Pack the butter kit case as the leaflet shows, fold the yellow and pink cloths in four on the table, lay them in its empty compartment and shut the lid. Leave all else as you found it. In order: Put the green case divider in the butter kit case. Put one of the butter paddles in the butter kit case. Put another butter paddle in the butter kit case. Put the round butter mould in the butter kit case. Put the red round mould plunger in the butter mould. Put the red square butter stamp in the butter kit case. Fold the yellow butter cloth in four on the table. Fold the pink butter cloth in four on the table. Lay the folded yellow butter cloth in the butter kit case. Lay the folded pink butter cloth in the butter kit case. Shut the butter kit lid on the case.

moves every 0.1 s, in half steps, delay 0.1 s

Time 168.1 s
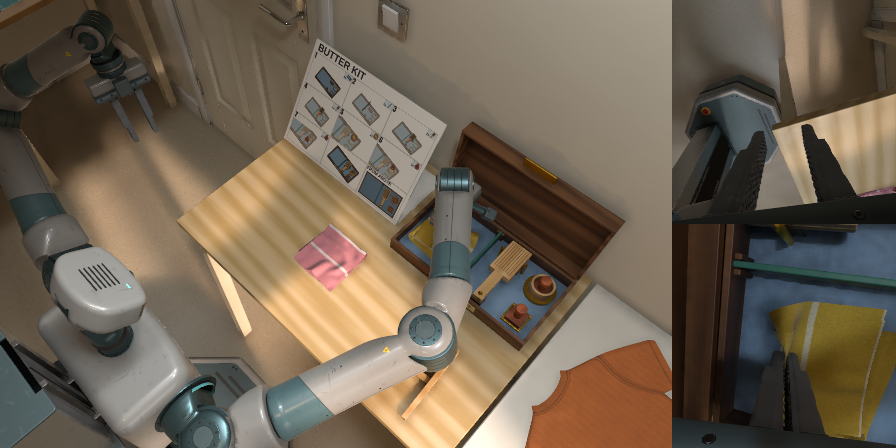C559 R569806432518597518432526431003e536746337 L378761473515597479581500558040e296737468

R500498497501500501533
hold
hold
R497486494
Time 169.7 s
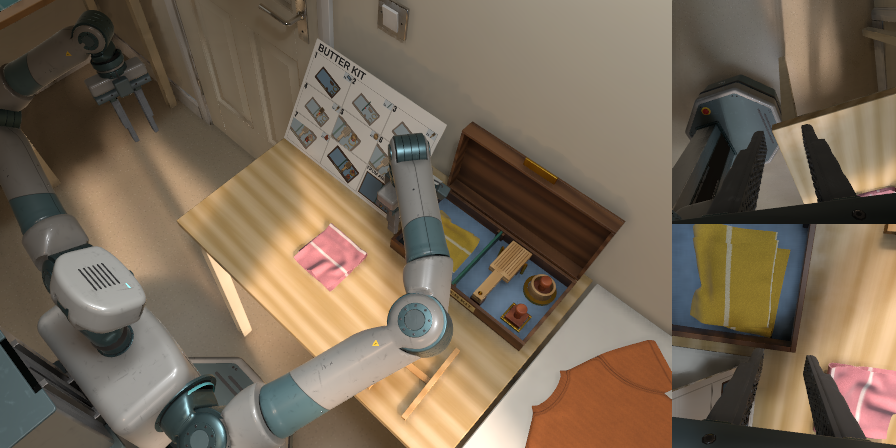C559 R525785422501600501429501430044e530731338 L378761473515597479581500558040e297737468

R356534498
R378528498
R407522498
R441514498
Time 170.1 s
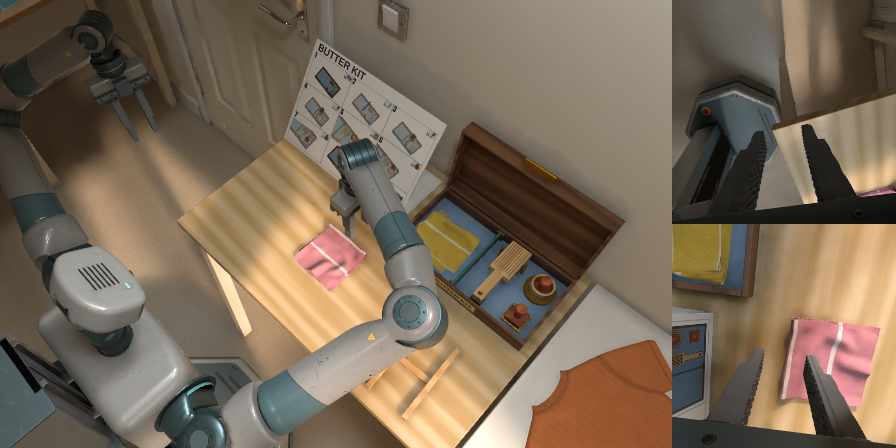C559 R502790422501600500429501430044e528729342 L378761473515597479581500558040e297737468

hold
hold
hold
hold
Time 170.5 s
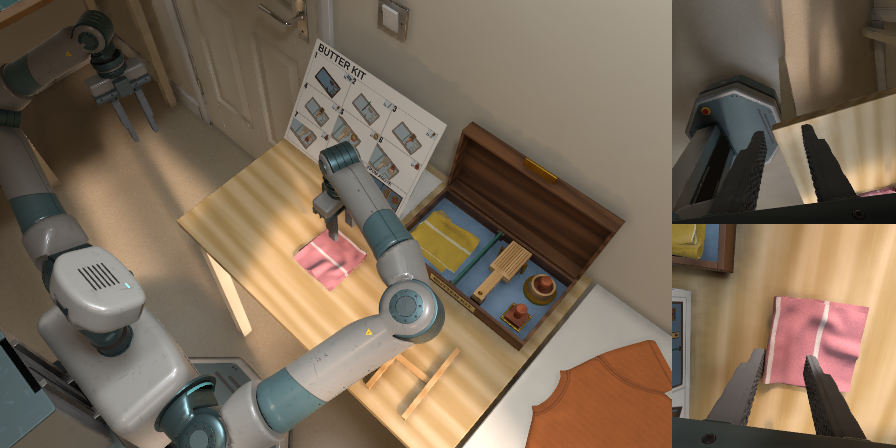C559 R497792422500600500429500430044e528729343 L378761473515597479581500558040e297737468

R501516499500502500500
R501534499
R503560500500504500500
R504574501
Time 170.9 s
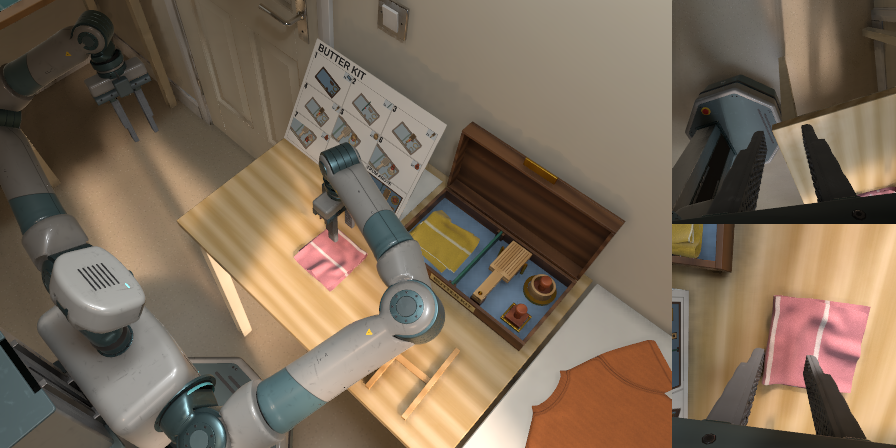C559 R497795422500600500428500430044e528732344 L378761473515597479581500558040e297737468

R504576501500504500500
R503566500
R501548499
R500532497
